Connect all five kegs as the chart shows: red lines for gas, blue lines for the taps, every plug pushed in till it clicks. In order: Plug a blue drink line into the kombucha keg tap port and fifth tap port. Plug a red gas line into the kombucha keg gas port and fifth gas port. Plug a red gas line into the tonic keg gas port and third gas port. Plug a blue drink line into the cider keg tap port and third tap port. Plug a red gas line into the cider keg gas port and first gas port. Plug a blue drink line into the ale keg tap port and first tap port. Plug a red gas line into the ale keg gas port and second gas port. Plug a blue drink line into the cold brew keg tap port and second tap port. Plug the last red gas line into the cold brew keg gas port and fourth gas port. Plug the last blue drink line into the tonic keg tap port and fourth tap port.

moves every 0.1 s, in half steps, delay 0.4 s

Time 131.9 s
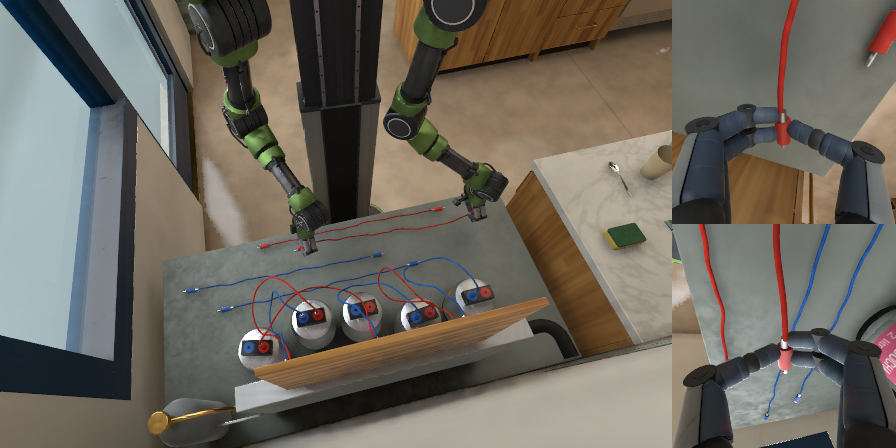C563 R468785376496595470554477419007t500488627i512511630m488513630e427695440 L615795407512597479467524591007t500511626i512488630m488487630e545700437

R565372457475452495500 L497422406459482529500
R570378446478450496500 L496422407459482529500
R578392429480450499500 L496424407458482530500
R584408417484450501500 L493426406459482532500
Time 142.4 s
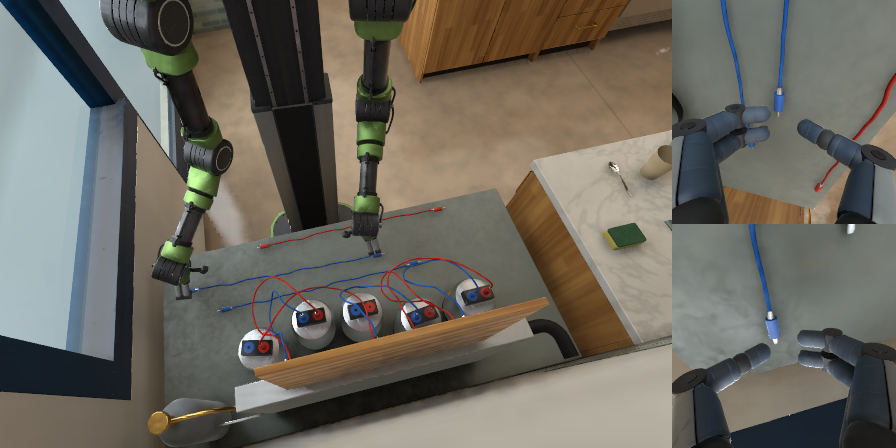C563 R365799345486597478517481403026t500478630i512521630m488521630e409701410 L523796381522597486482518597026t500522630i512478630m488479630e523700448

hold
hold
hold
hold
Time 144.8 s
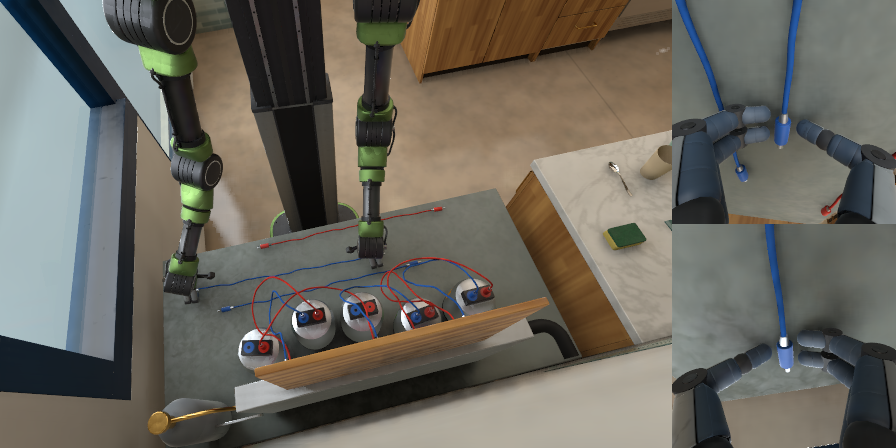C563 R367812347483598489519493402025t500479629i512521630m488521630e404698395 L527812377519598497481507598025t500521629i512478630m488479630e522701428

Rt500504501i500495500m500496500 Lt500496500i500505500m500505500
Rt500504501i500495500m500496500 Lt500496500i500505500m500505500
Rt500504501i500495500m500496500 Lt500496501i500505500m500505500
Rt500504501i500495500m500498500 Lt500501501i500505500m500499500
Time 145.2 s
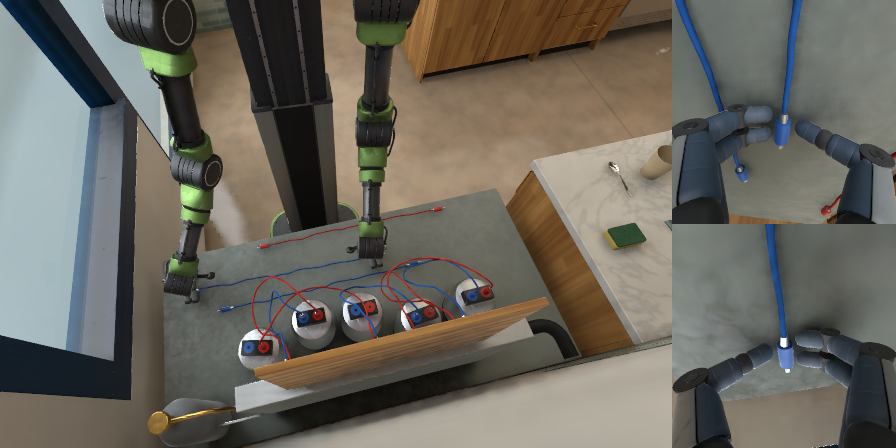C563 R367812347483598490519493402019t500482629i512518630m488518630e404698395 L527812377519598497481507598019t500518629i512482630m488482630e522701428

Rt500499500i500499500m500500501 Li500505500m500499500
Rt500505496i500496497m500495497 Lt500497499i500502499m500503499
Rt500512492i500491494m500490494 Lt500490494i500506496m500509496
Rt500516489i500487492m500486492 Lt500484489i500510493m500513493
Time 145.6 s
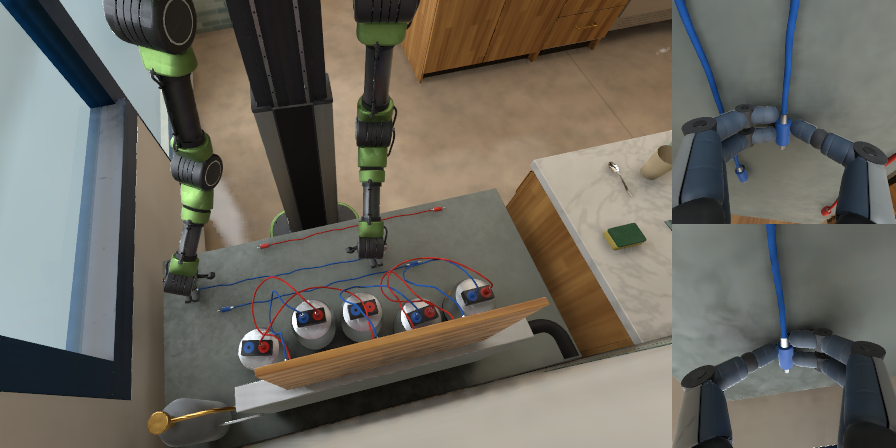C563 R367812347483598490519493402010t500486629i512513631m488515631e404698395 L527812377519598497481507598011t500514629i512487631m488486631e522701428

Lt500483488i500512492m500514492
Lt500485490
Rt500511494i500490495m500490495
Rt500509496i500491496m500491496
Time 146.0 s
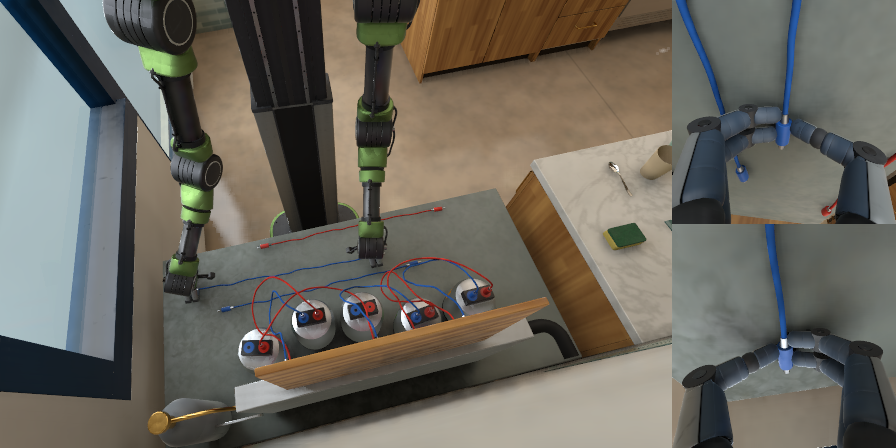C563 R367812347483598490519493402007t500488627i512512630m488514630e404698395 L527812377519598497481507598008t500513628i512489630m488487630e522701428

hold
Rt500509495
hold
hold
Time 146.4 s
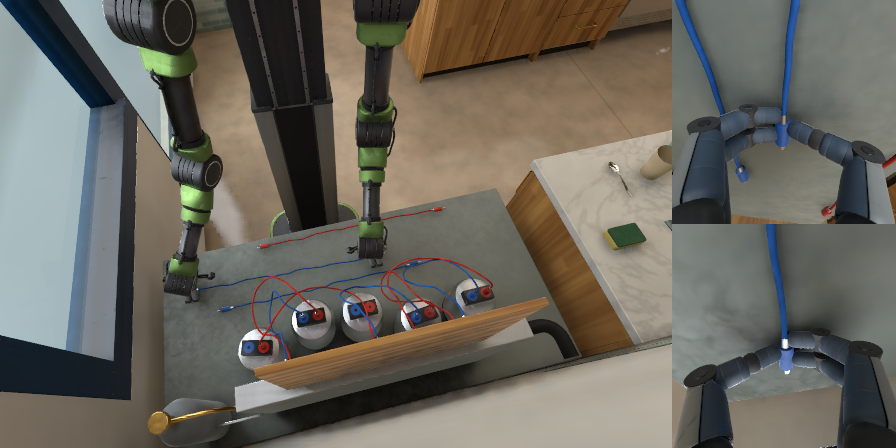C563 R367812347483598489519493402007t500489627i512512630m488514630e404698395 L527812377519598497481507598006t500511626i512489630m488487630e522701428

hold
hold
R499500503
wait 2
R522470507495504496500t500511494i500490495m500490495 L497474502497502499500
R548444511489506491500 L494446499493504497500
R590438519482512481500t500510494 L496418498489514498500
R625454525479518473500t500511493i500489494m500489494 L501402494487524499500
R646468528478522467500t500513492i500488493m500487493 L507392493486532500500
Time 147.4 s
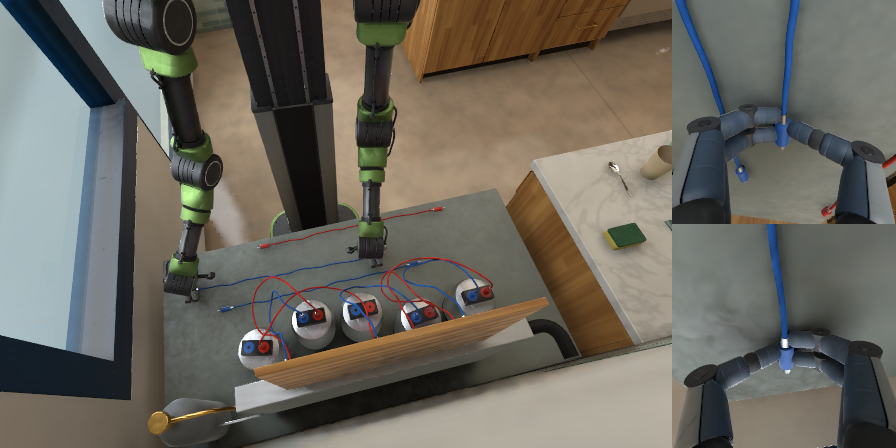C563 R368811347484598489519492402007t500489627i512512630m488514630e405699397 L527811377519598496481507598006t500511626i512489630m488487630e522701429

R653474528478522464500t500514490i500486492m500486492 L508390487484536498500
R653470528477524462500 L510390486484538498500
R653466531477524462500 L509390484486538497500
R652458533477524462500 L508388487486538497500
